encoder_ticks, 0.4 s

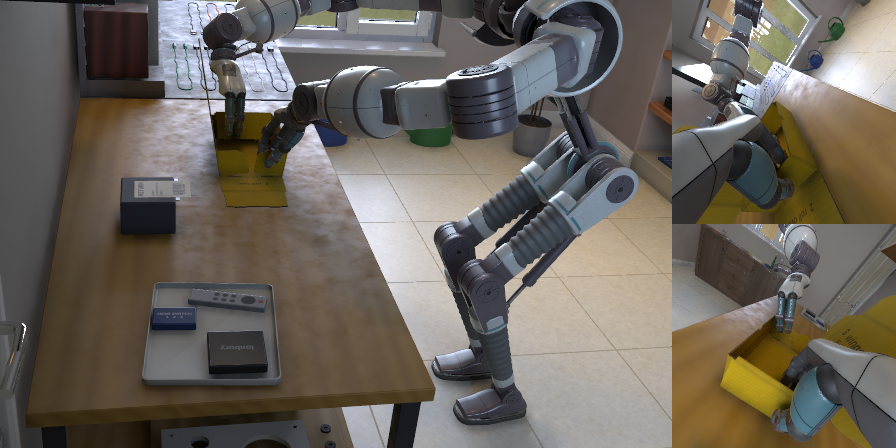R joints 109 50 -87 86 121 -58 -66, 764 -178 802, 0 11 -99, 2 99 11, 31, tips 21 33 152, 30 84 154, 6 85 154. L joints 124 49 -110 113 83 -23 -33, 704 41 818, 42 -12 -90, 3 99 -12, 13, tips 21 -41 153, 30 -74 154, 5 -75 154. Torso joints 354. Base. Camera 1028 1817 1633, -24 -85 -48, -97 22 9
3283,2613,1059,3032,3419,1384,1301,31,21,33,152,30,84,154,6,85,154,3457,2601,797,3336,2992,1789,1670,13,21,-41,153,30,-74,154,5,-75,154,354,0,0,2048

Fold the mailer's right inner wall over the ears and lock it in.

3282,2612,1059,3029,3420,1383,1300,17,23,46,149,30,74,152,7,79,152,3464,2581,791,3297,3034,1796,1612,18,21,-38,153,30,-77,154,5,-78,154,354,0,0,2048
